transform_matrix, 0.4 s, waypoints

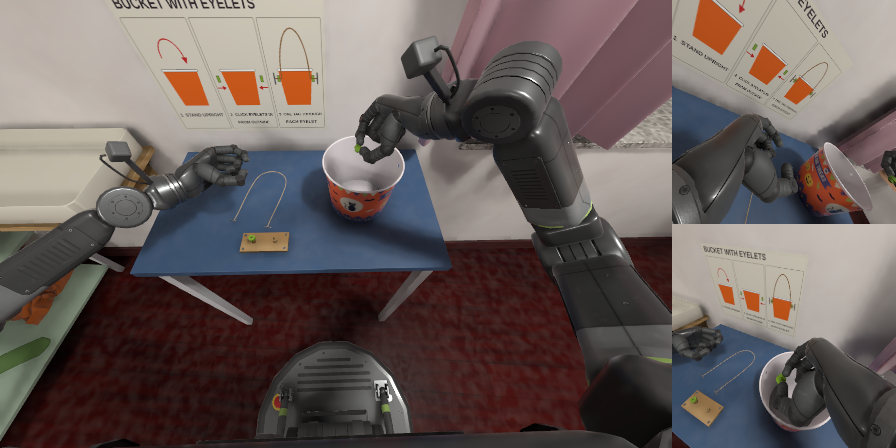R 489 -53 214, -1 55 -84, 99 12 6, 3, tips 17 34 107, 18 57 108, 6 45 63, -10 43 56, -22 42 51. L 531 168 141, 11 -97 -22, -99 -12 5, 15, tips 17 -26 106, 17 -68 108, 6 -43 74, -10 -40 67, -22 -39 60. Base. Head -2 47. Camera 158 -1 490, 54 -2 -84, -3 -100 1
right matrix: -0.139 0.990 -0.014 0.489 0.829 0.124 0.545 -0.053 0.542 0.064 -0.838 0.214; gripper: 0.003; thumb: 0.017 0.034 0.107; index: 0.018 0.057 0.108; middle: 0.006 0.045 0.063; ring: -0.010 0.043 0.056; little: -0.022 0.042 0.051
left matrix: 0.070 -0.992 0.107 0.531 -0.209 -0.120 -0.971 0.168 0.975 0.046 -0.215 0.141; gripper: 0.015; thumb: 0.017 -0.026 0.106; index: 0.017 -0.068 0.108; middle: 0.006 -0.043 0.074; ring: -0.010 -0.040 0.067; little: -0.022 -0.039 0.060
base: 0.000 0.000 0.000
head: -0.028 0.822

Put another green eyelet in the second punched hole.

right matrix: 0.001 1.000 0.003 0.509 0.606 -0.003 0.795 -0.123 0.795 0.001 -0.606 0.209; gripper: 0.000; thumb: 0.019 0.042 0.101; index: 0.020 0.048 0.103; middle: 0.007 0.044 0.063; ring: -0.010 0.044 0.056
left matrix: -0.277 -0.953 0.122 0.481 -0.484 0.029 -0.875 0.237 0.830 -0.301 -0.469 0.144
head: -0.027 0.820
